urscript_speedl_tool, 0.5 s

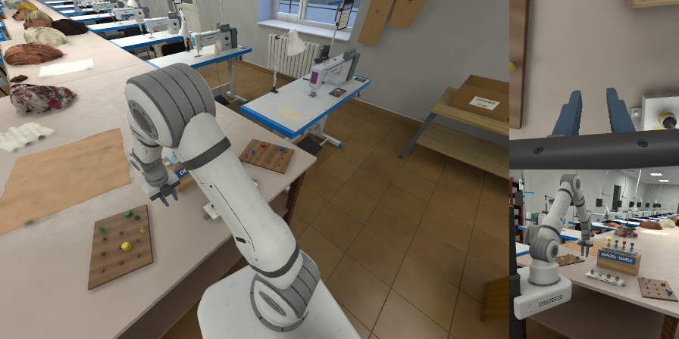R -327 620 419, 1 100 0, 71 -1 71, 28. Base. Camera 730, 0 73 69, 100 0 0

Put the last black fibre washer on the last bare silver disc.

speedl(in_tool([0.132, -0.178, 0.040, 0.00, 0.00, 0.00]), a=5)
rq_move(190)
set_base([0.000, 0.000, 0.000])
